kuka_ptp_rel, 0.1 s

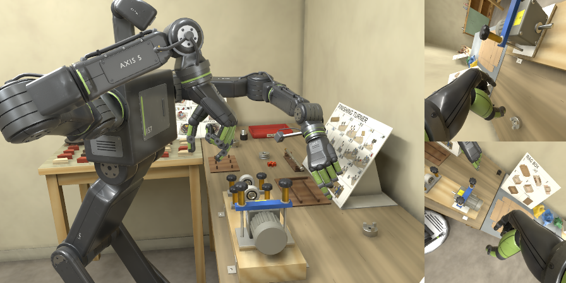R joints 127 68 -99 111 104 -94 27, 386 -296 1170, -33 -11 -94, 90 27 -34, 26, tips 15 18 124, 15 75 126, 7 44 74, -10 40 66, -22 39 60. L joints 88 25 -98 76 98 -38 -49, 608 21 972, 43 1 -90, -3 100 0, 36, tips 15 -11 124, 15 -82 125, 6 -44 74, -10 -40 66, -21 -39 60. Torso joints 450. Base. Camera 662 -948 1407, -36 89 -29, 93 36 -5

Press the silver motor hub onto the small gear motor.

R: PTP_REL {A1 0.00, A2 0.08, A3 0.00, A4 0.01, A5 0.00, A6 -0.01, A7 -0.06}
L: PTP_REL {A1 0.03, A2 -0.04, A3 -0.03, A4 0.01, A5 -0.05, A6 0.00, A7 0.08}
L: GRIP(36.6)
SET_base({forward 4.1, left 18.7, turn_left -1.51})
